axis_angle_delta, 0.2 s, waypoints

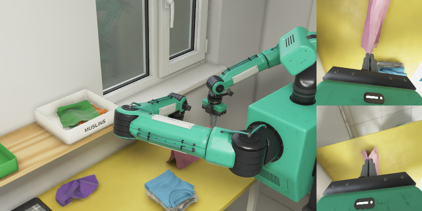R 556 -178 907, 0 0 -100, -100 0 0, 2. L 561 69 907, 1 0 -100, -100 0 -1, 2. Base. Camera -458 1077 1907, 65 -58 -49, -67 -75 0

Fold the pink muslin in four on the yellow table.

right position: 1.3 0.1 1.6; rotation: -0.35 -0.94 -0.02 0.1; gripper: 0.0
left position: 1.3 0.0 1.5; rotation: 0.99 0.16 0.00 0.1; gripper: 0.0
base: 0.0 0.0 0.0
